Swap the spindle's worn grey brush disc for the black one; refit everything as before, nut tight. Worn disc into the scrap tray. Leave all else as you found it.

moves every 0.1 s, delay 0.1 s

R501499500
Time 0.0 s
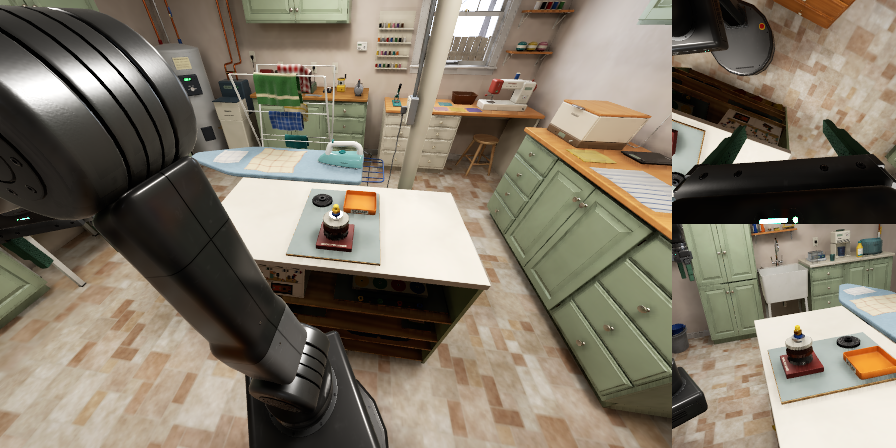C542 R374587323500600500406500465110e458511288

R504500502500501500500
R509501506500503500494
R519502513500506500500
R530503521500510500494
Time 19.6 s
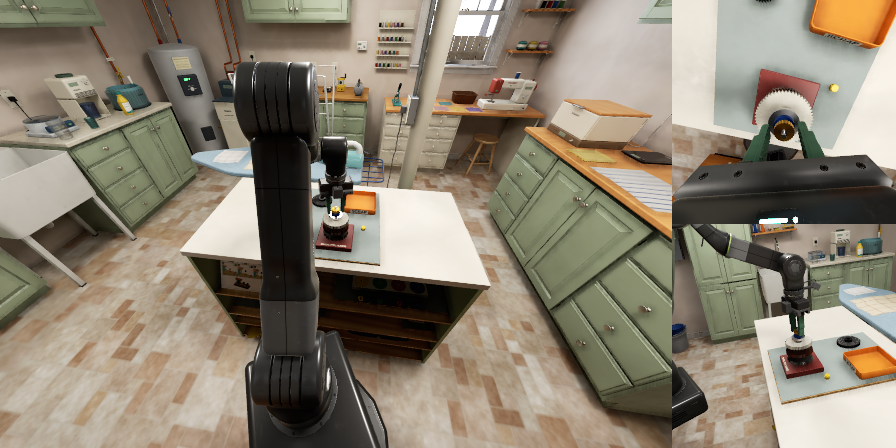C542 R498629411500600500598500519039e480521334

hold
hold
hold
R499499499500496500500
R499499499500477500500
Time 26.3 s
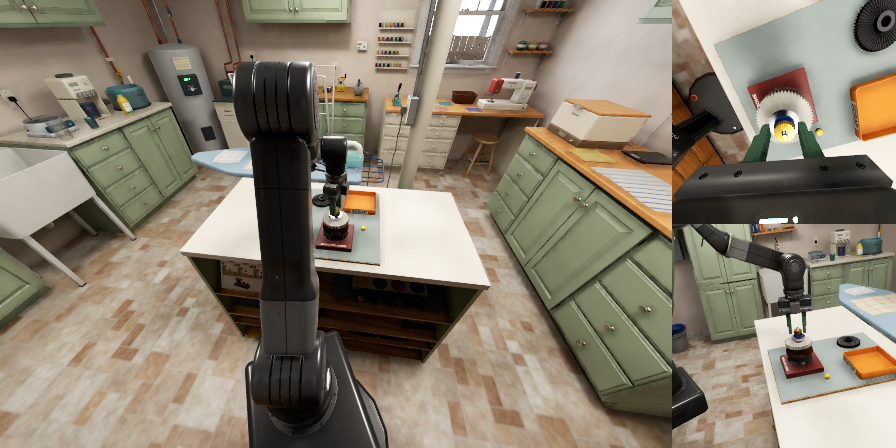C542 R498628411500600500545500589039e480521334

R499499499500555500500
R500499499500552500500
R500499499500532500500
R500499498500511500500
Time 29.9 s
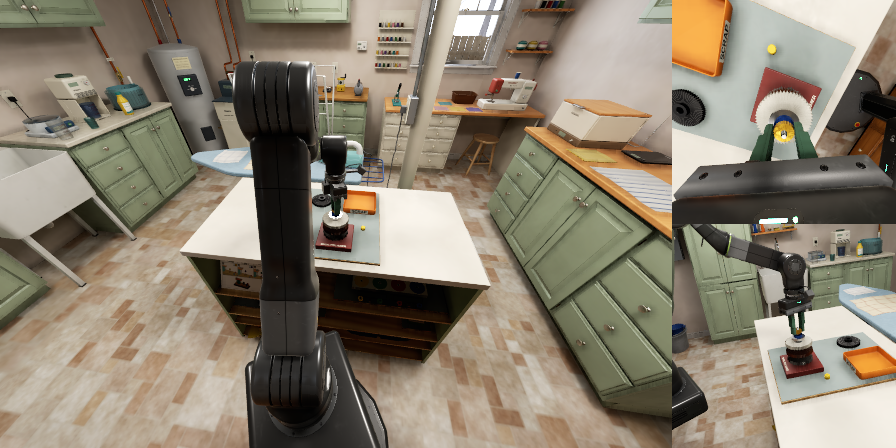C542 R498628411500600500540500408028e480521334

R499499498500445500500
R499499498500448500500
R499499498500468500500
R499499498500489500500
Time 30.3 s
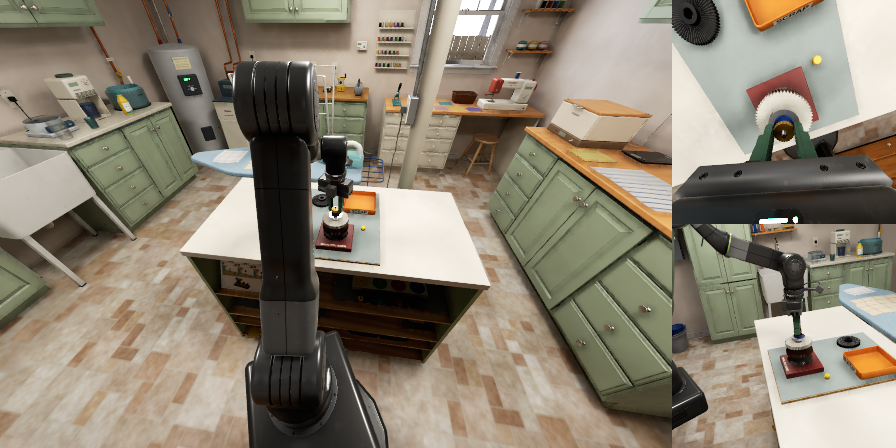C542 R498628411500600500594500466028e480521333

hold
hold
R499499498500500500511
hold
hold
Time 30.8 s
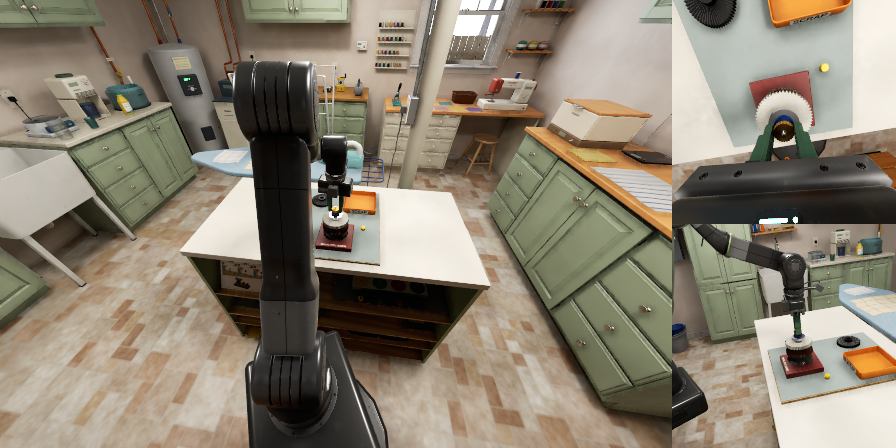C542 R498628411500600500597500476028e480521333

hold
hold
hold
R500500499500504500500
R500500499500524500500
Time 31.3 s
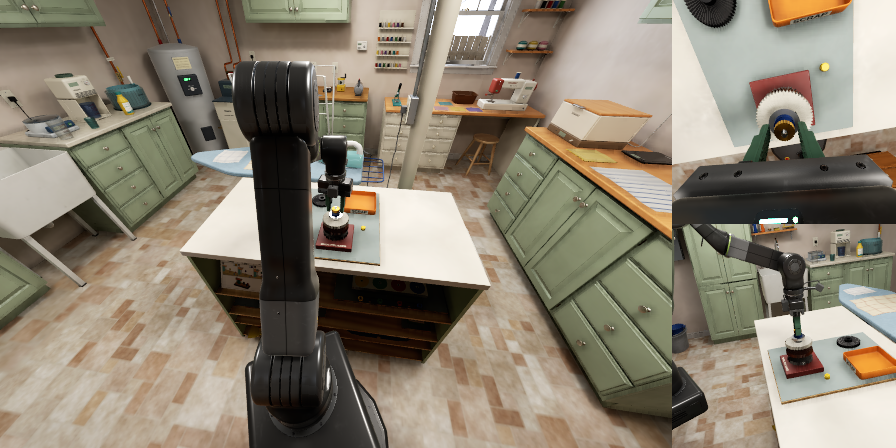C542 R498628411500600500597500476039e480521333

R500499499500544500500
R500499499500553500500
R500499499500555500500
R500499499500555500500
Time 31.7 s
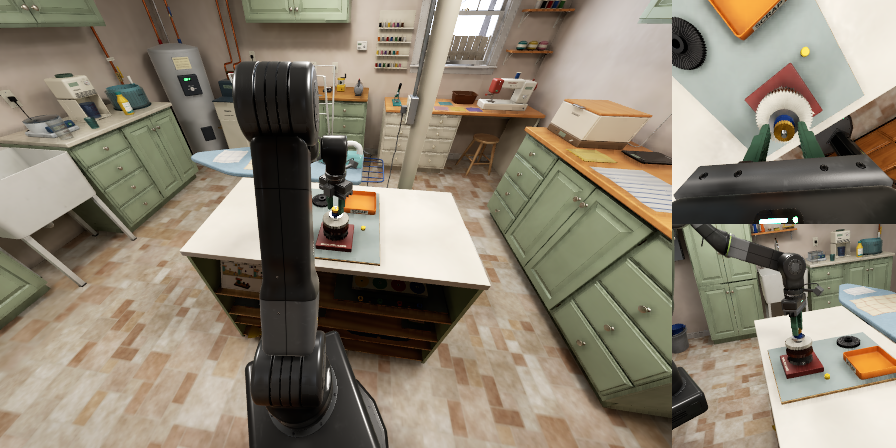C542 R498628411500600500570500429039e480521334

R500499499500555500500
R500499498500556500500
R499499498500556500500
R499499499500555500500
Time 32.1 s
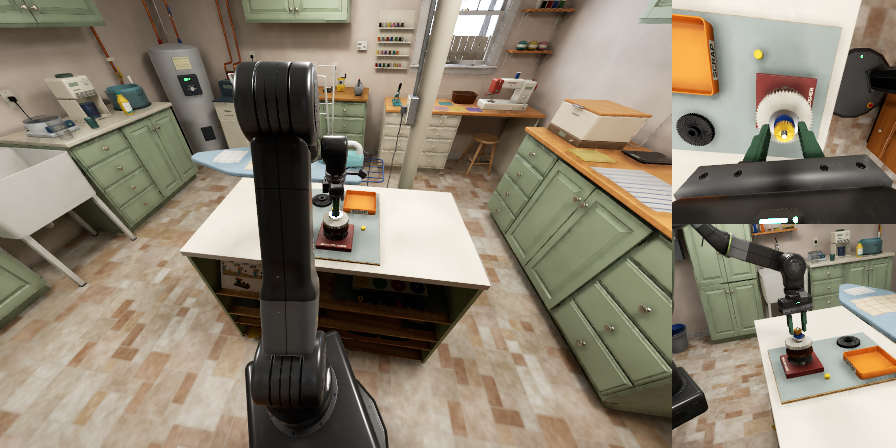C542 R498628411500600500494500400039e480521334

R500499499500555500500
R500500499500555500500
R500499499500555500500
R499499499500555500500
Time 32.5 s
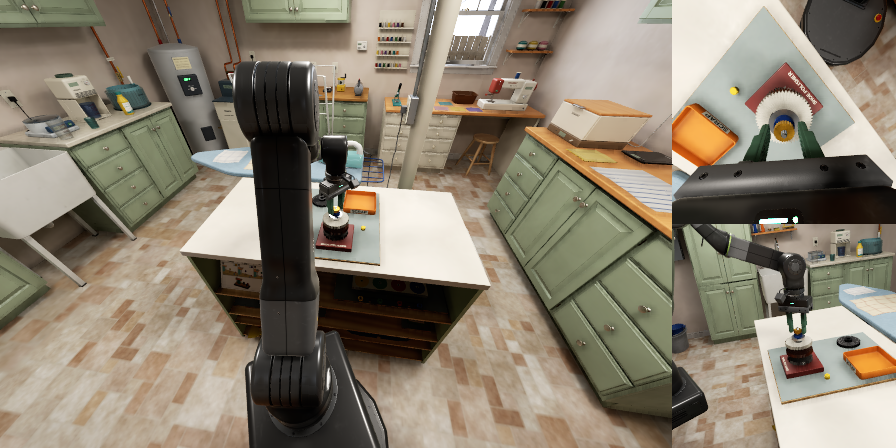C542 R498628411500600500422500437039e480521334

R499499498500555500500
R500499498500555500500
R500499499500556500500
R500499499500556500500
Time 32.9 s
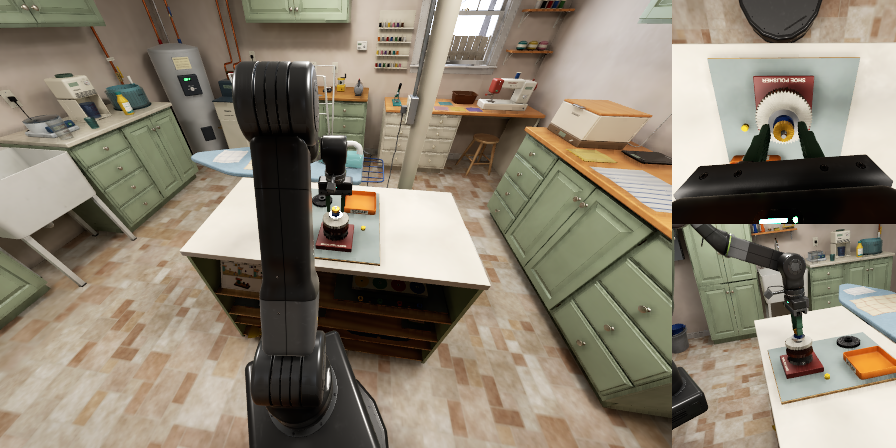C542 R498628411500600500401500516039e480521334

R499500499500555500500
R499500499500555500500
R500499499500555500500
R500499498500555500500
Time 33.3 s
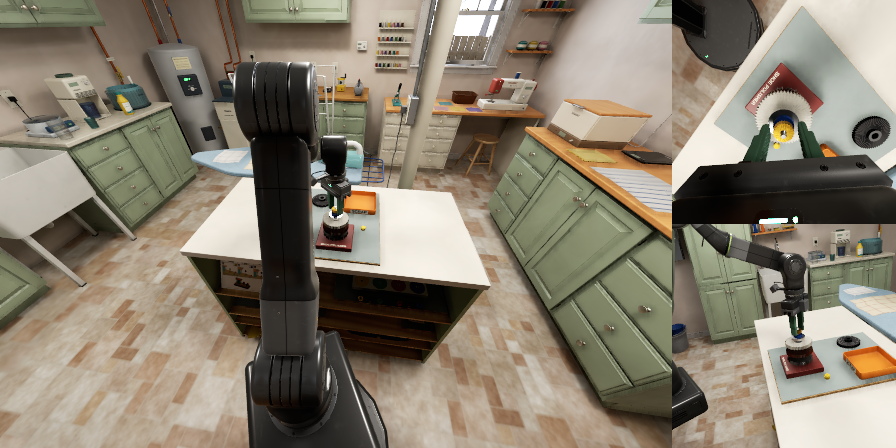C542 R498628411500600500446500584039e480521334

R500499498500555500500
R500499499501555500500
R500499499501555500500
R499499499500556500500
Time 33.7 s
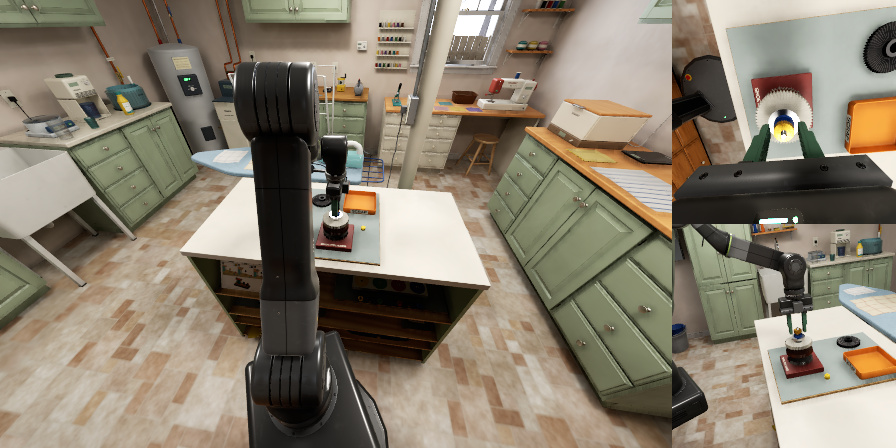C542 R498628411500600500525500597039e480521334

R499499499500556500500
R500499499500555500500
R500499498500551500500
R500499498500532500500
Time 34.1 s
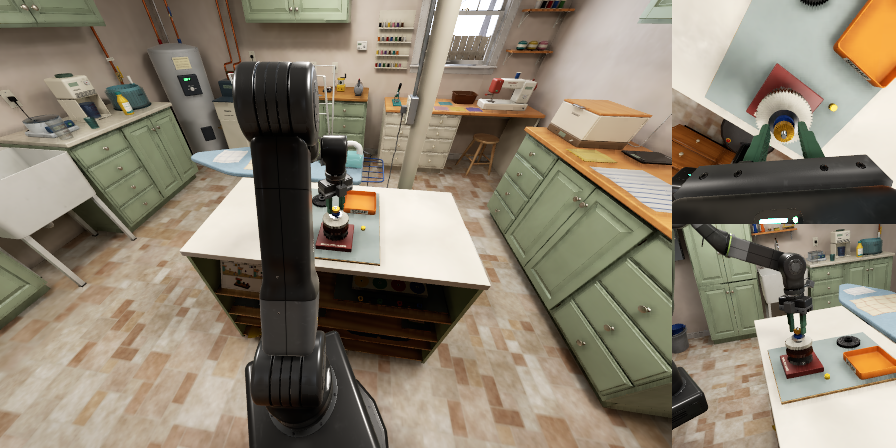C542 R498628411500600500589500546039e480521334

hold
hold
R499500499500500500461
hold
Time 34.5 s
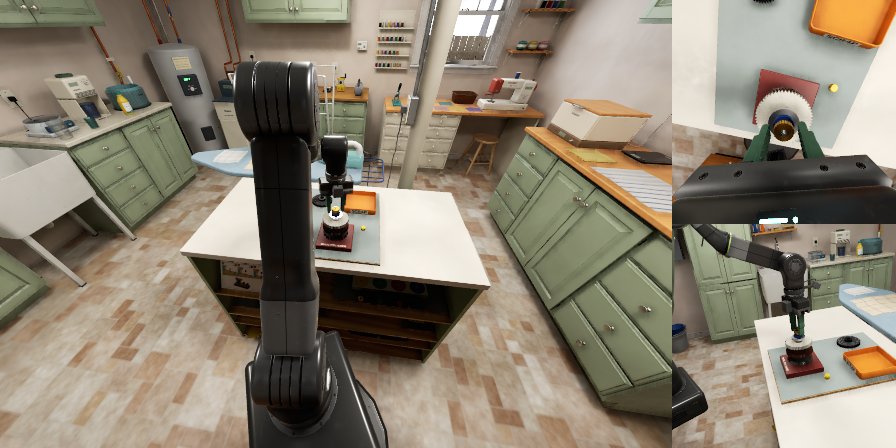C542 R498628411500600500598500519039e480521334

hold
hold
R500499499500496500500
R500499499500477500500
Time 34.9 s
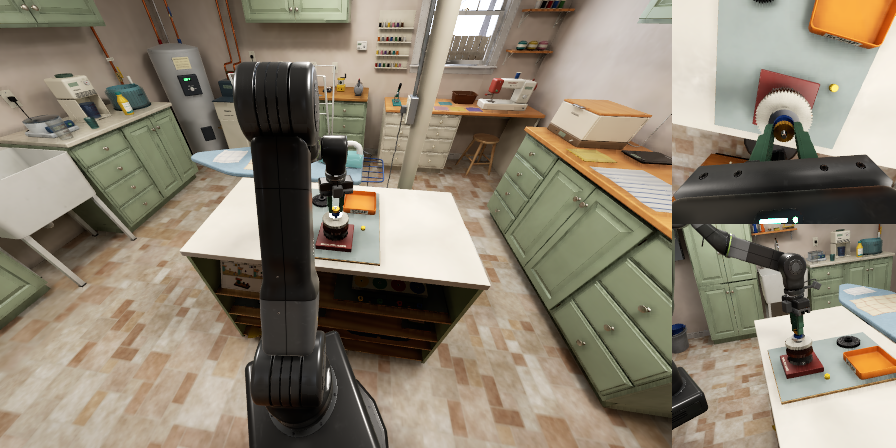C542 R498628411500600500598500519028e480521334

R500499499501456500500
R500499499501447500500
R500499499500445500500
R500499499500444500500
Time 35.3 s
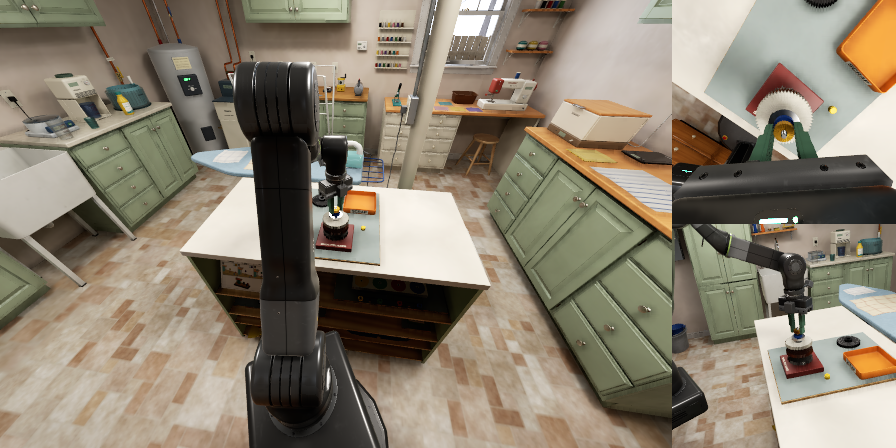C542 R498628411500600500574500567028e480521334

R500499499501445500500
R500499499501445500500
R500499499500444500500
R500499499500444500500
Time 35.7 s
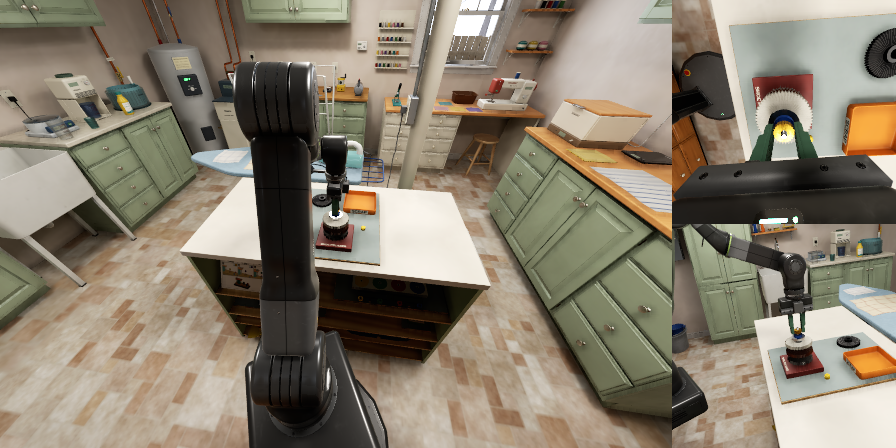C542 R498628411500600500500500600028e480521334

R500499499501445500500
R500499499500445500500
R500499499500445500500
R500499499500445500500
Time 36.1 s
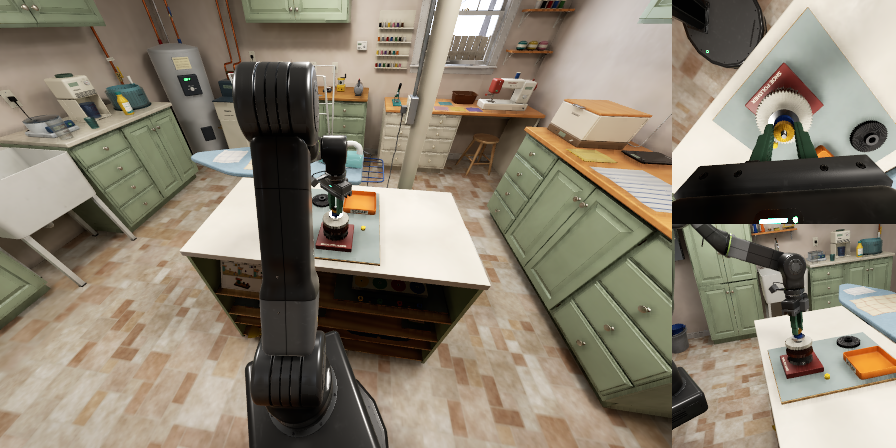C542 R498628411500600500426500567028e480521334

R500499499500444500500
R500499499500444501500
R500499499500445501500
R499499499500445500500
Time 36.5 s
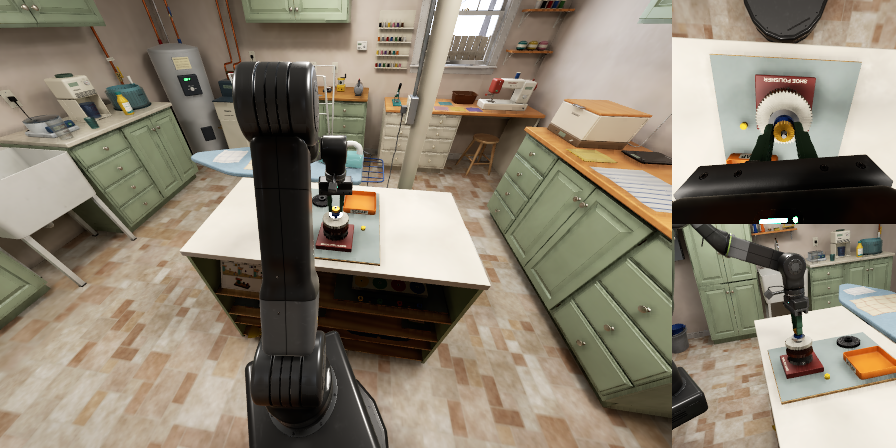C542 R498628411500600500401500489028e480521334

R499499499500445500500
R499499499500445501500
R500499499500444501500
R500499499500444500500
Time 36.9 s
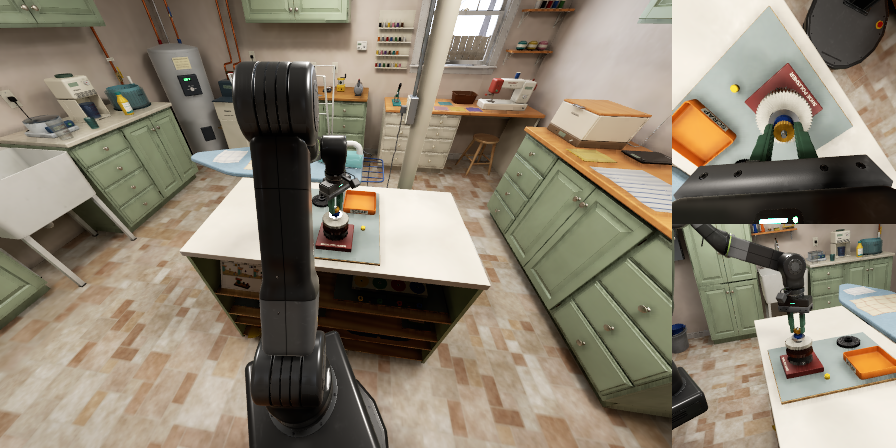C542 R498628411500600500441500420028e480521334

R500499499500445500500
R499499499500445500500
R499499499500445500500
R499499499500444500500
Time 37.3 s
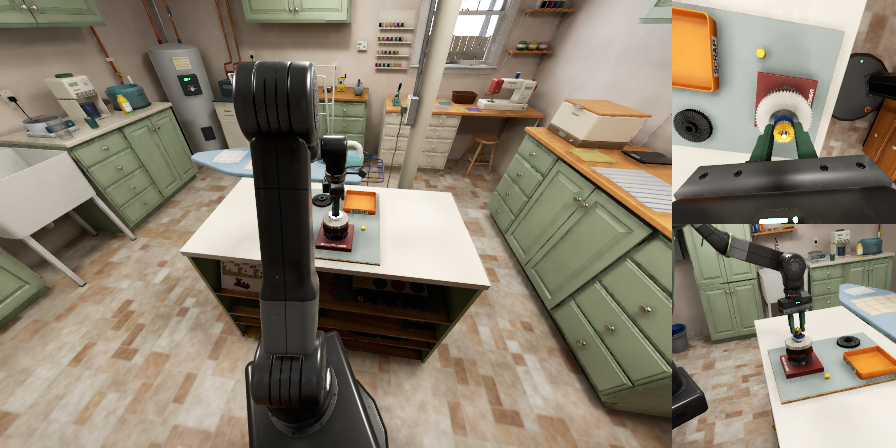C542 R498628411500600500520500402028e480521334

R499499499500444500500
R500499499500445500500
R500499499500449500500
R500499499500468500500
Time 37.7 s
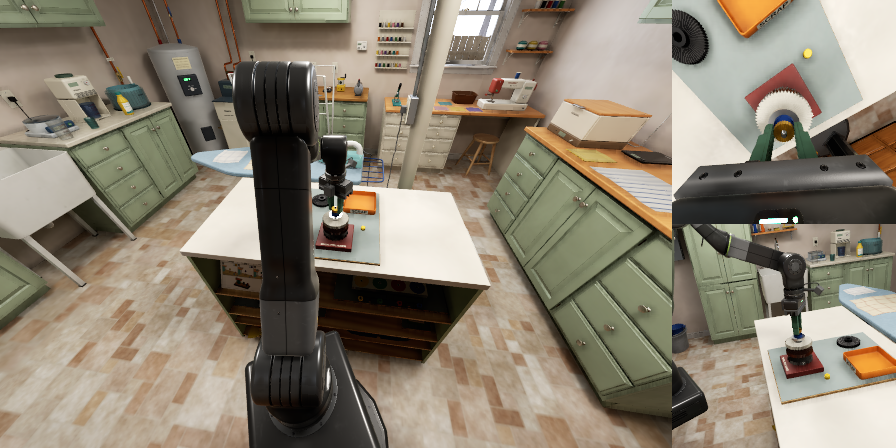C542 R498628411500600500586500449028e480521334

R499499499500488500500
hold
hold
R500499499500500500511
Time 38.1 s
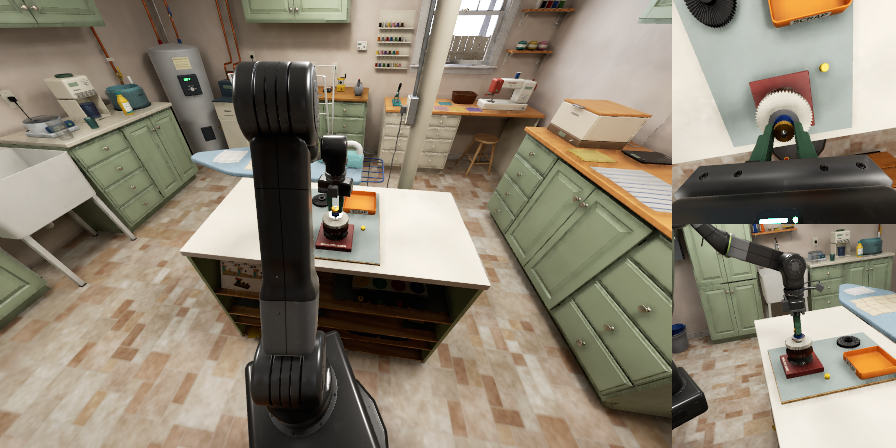C542 R498628411500600500597500476028e480521334

hold
hold
hold
R499499498500504500500
R499499498500524500500
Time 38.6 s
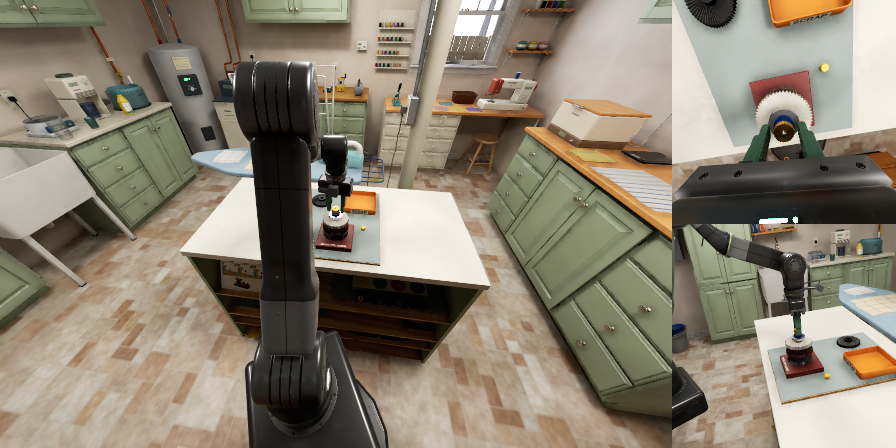C542 R498628411500600500597500476039e480521334

R500499499500544500500
R500499499500553500500
R500499499500555500500
R499499498500555500500
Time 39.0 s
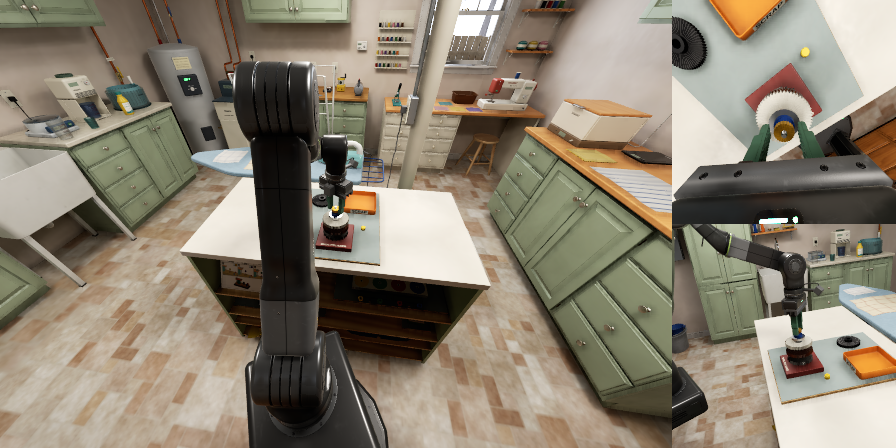C542 R498628411500600500570500429039e480521334

R499499498500555500500
R500499499500556500500
R500499499500556500500
R500500499500555500500
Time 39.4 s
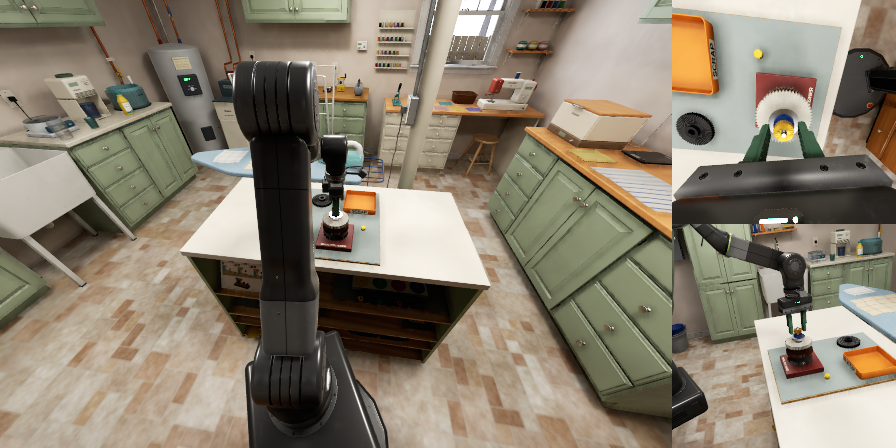C542 R498628411500600500494500400039e480521334

R499500499500555500500
R499499499500555500500
R500499498500555500500
R500499498500555500500
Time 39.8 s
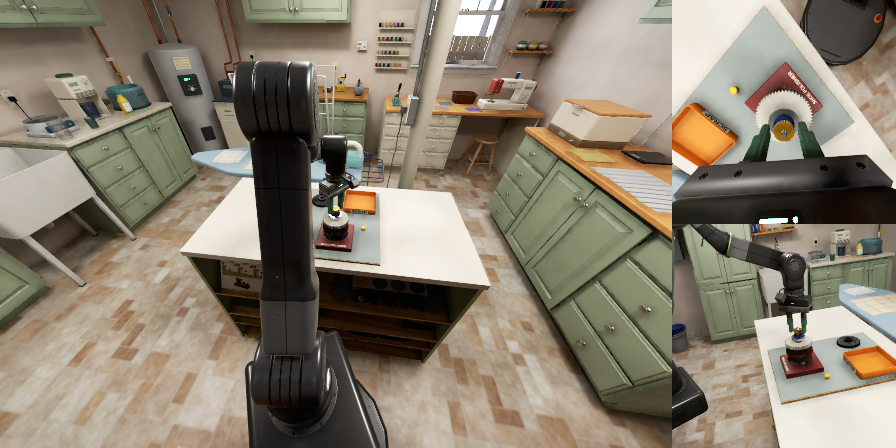C542 R498628411500600500422500437039e480521334

R500499499500556500500
R499499499500556500500
R500499499500555500500
R500499499500555500500
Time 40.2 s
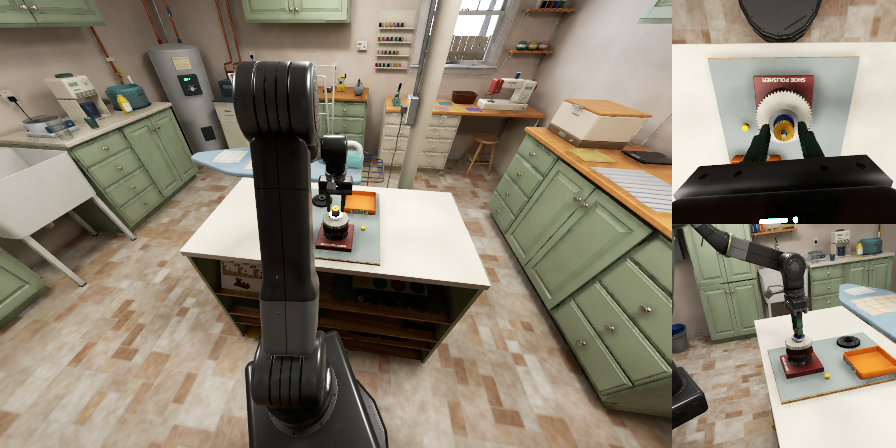C542 R498628411500600500401500516039e480521334

R500499499500555500500
R499499498500555500500
R499499498500555500500
R500499499500555500500
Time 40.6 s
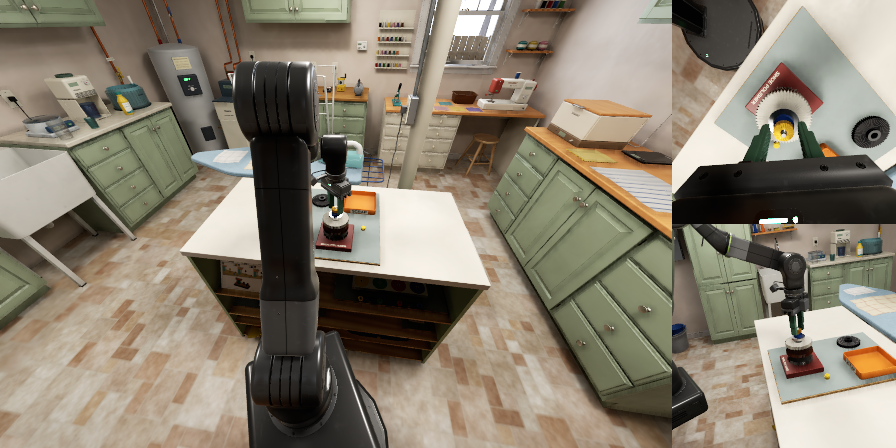C542 R498628411500600500445500584039e480521334

R500500499500556500500
R500500499500556500500
R500499499501555500500
R500499499501555500500
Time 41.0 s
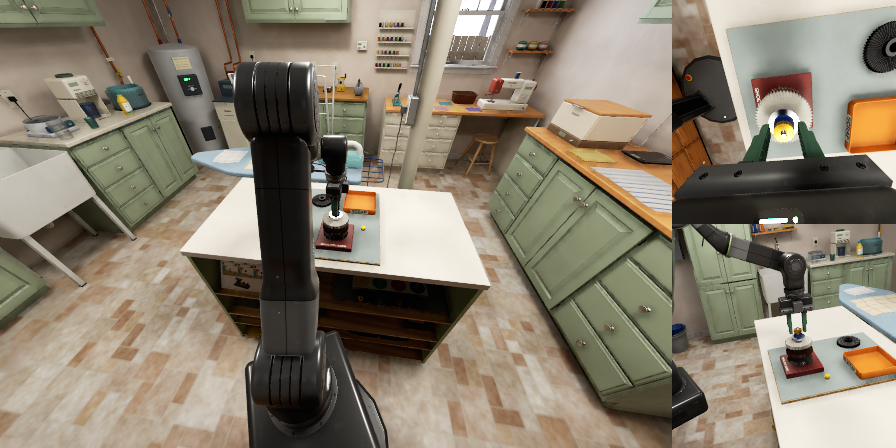C542 R498628411500600500526500597039e480521334

R499499498500555500500
R499499498500555500500
R499499499500552500500
R500499499500532500500
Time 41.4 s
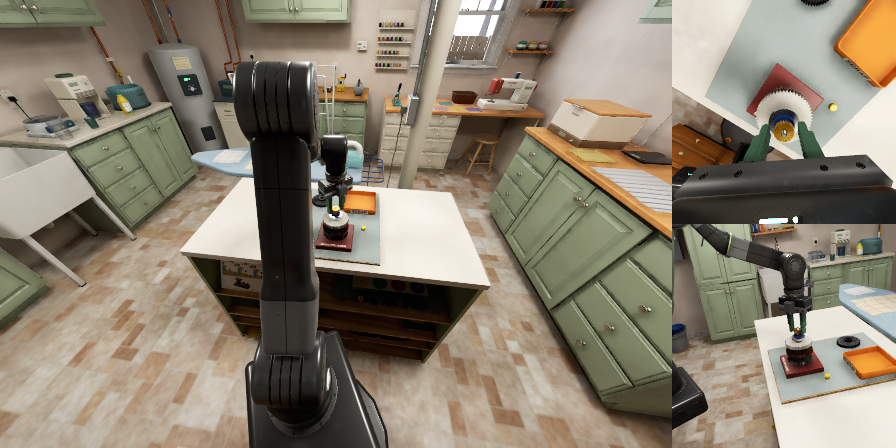C542 R498628411500600500589500546039e480521334

R500499499500511500500
hold
R499499499500500500461
hold
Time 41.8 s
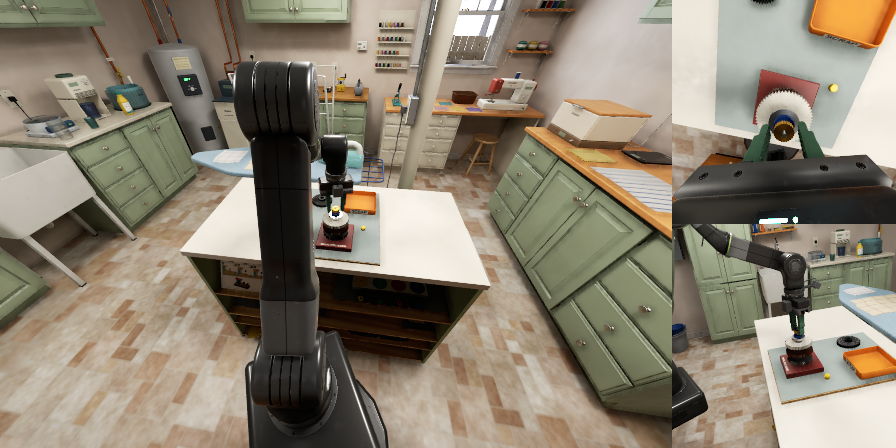C542 R498628411500600500598500519039e480521334

hold
hold
R500500498500496500500
R500500498500478500500
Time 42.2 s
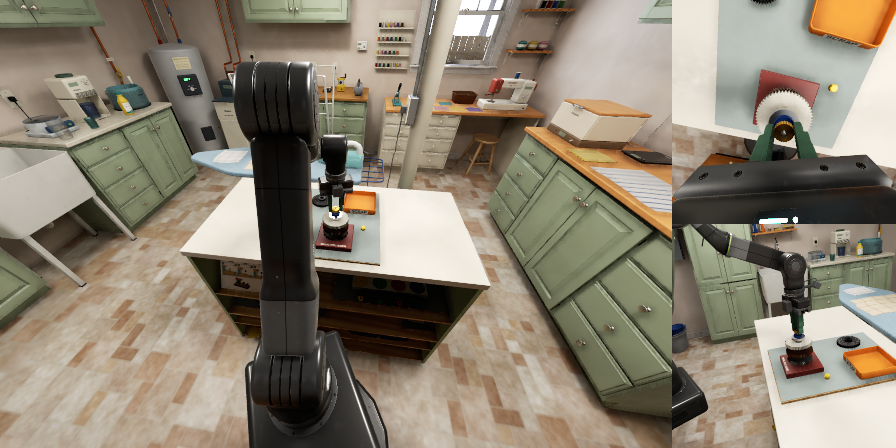C542 R498628411500600500598500519028e480521334

R500499498500459500500
R500499498500451500500
R500499498500449500500
R500499498500449500500
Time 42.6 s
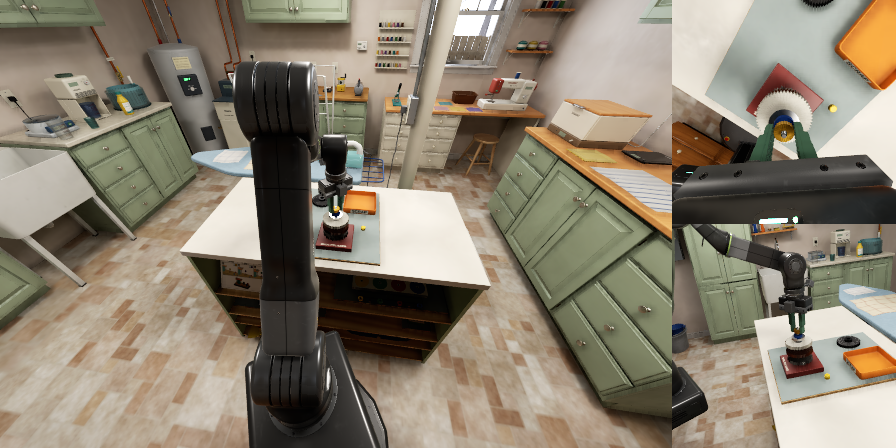C542 R498628411500600500577500564027e480521334

R500499499500449500500
R500499499500449500500
R500499499500449500500
R500499499500449500500
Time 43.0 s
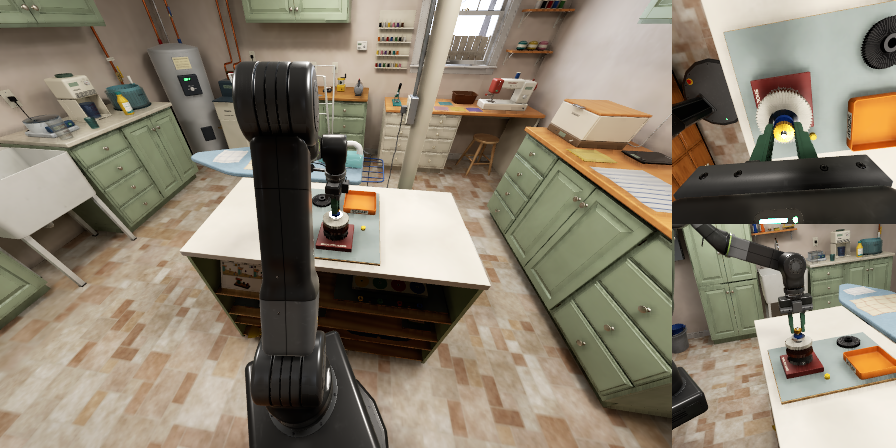C542 R498628411500600500510500599027e480521334

R500499499500448500500
R500499499500448500500
R500499499500449501500
R500499499500449500500
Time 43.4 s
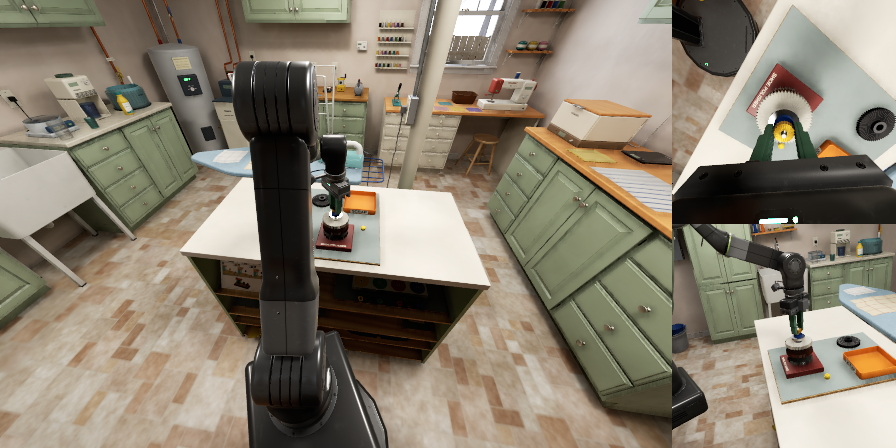C542 R498628411500600500437500578027e480521334

R500500500500449500500
R500500500500449500500
R500499500501449500500
R500499500500448500500
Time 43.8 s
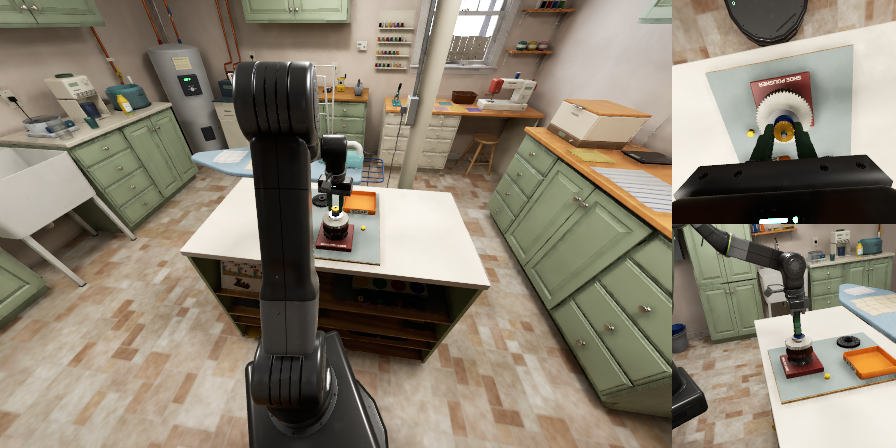C542 R498628411500600500401500512027e480521334

R499499500500448500500
R499499500500449501500
R499499500500449501500
R499500499500449500500
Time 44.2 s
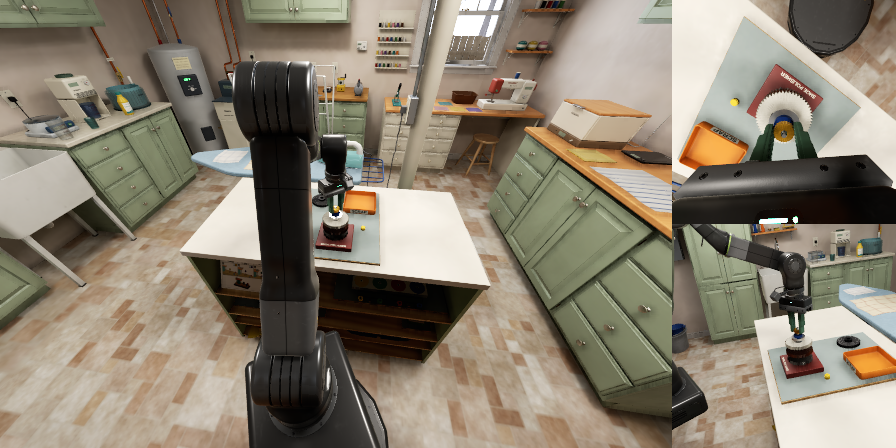C542 R498628411500600500421500439027e480521334

R499500499501449500500
R499500499501448500500
R499499499500448500500
R499499499500449500500
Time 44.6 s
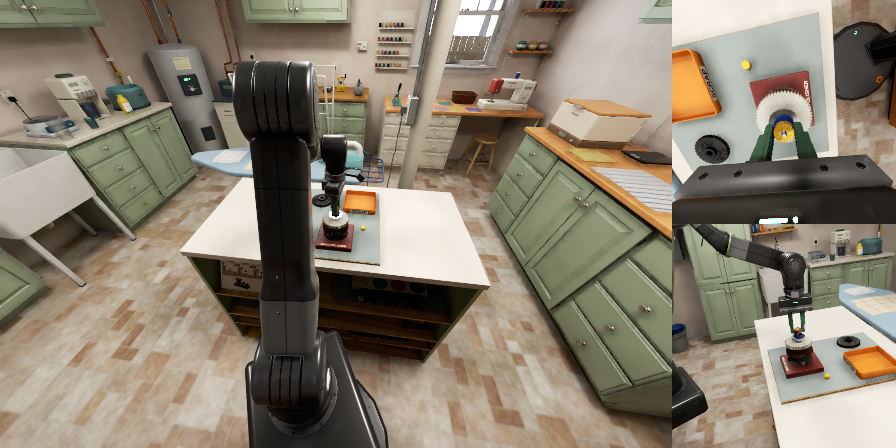C542 R498628411500600500486500401027e480521334

R499499499500453501500
R499498499500470501500
R499496499
hold
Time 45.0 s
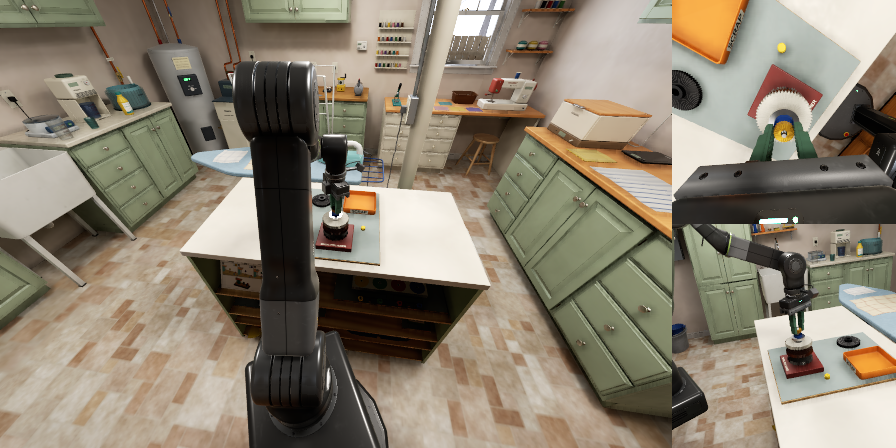C542 R498628411500600500548500412027e480521334

hold
hold
R499493499
R499486498
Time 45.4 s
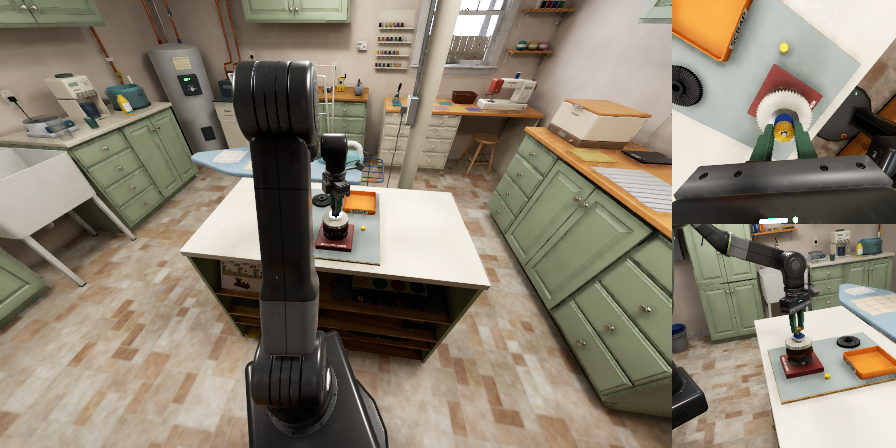C542 R498627411500600500549500413027e480521333

R499480499
R500477500
R505478505500502500500
R511483513500503500500
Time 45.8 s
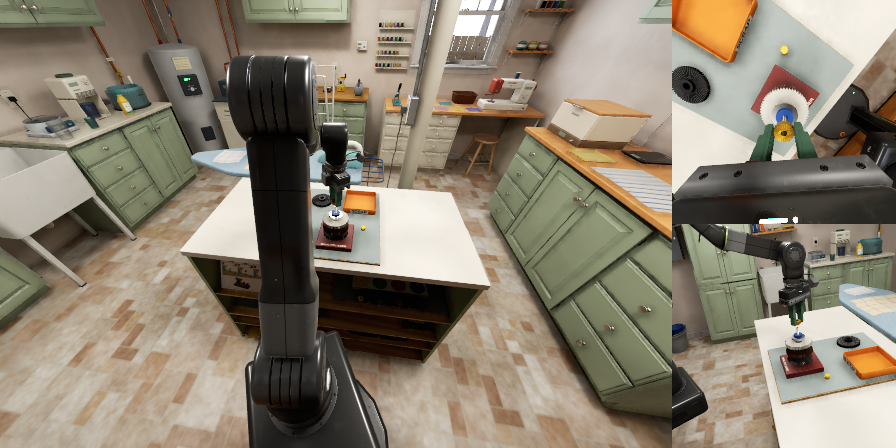C542 R499618411500600500549500413027e480519330

R518493523500504500500
R524504531500504499500
R527516534500505499500
R526525533501506500500
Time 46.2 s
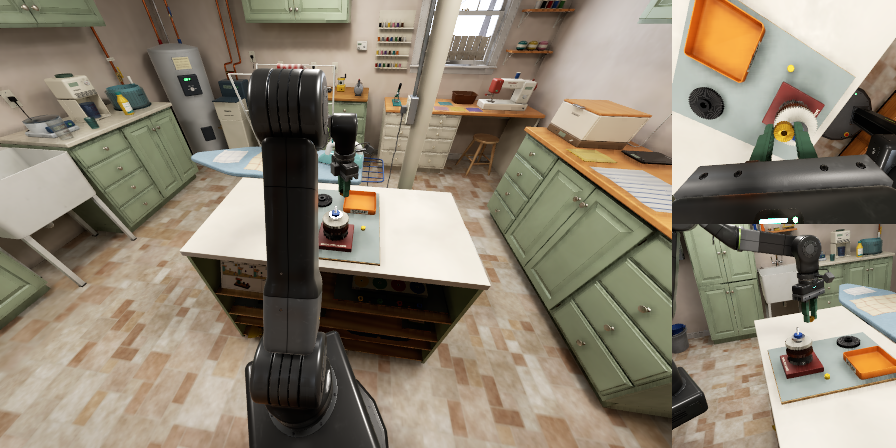C542 R507617423500600499543499410027e483524338

R522534528501506500500
R518540522501506500500
R512546515501506500500
R508548510501506499500
